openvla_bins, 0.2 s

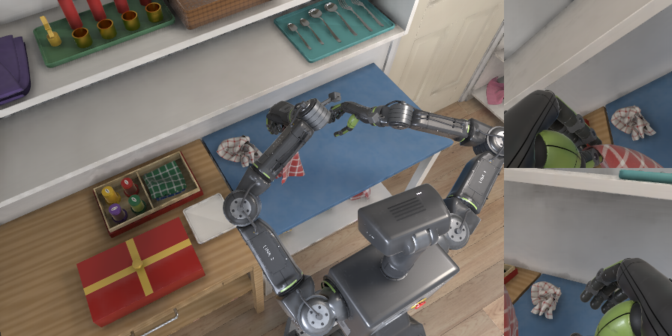R 266 -136 1360, -57 52 63, -45 -84 29, 37, tips 15 21 125, 21 72 125, 4 72 125, -12 73 121, -28 75 109. L 95 -123 1253, -3 47 88, 63 70 -35, 0, tips 16 -38 125, 21 -51 126, 4 -47 125, -13 -47 122, -27 -49 109. Base. Camera 2206, -4 -54 -84

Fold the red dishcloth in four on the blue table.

135 138 137 116 116 148 98 128 128 128 128 128 128 128 128 128 128 128 128 128 128 128 128 128 128 128 128 128 0 128 128 128 128 128 128 128 128 128 128 128 128 128 128 128 128 128 128
